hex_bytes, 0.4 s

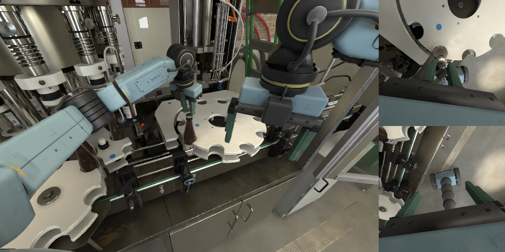R 139 214 219, 0 100 0, 92 0 -39, 110. L -2 325 520, 12 98 14, 79 -1 -61, 26. Camera 1496, 0 61 79, 100 0 0

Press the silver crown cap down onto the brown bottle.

8008018008008008000008097F18058485E2716DA4
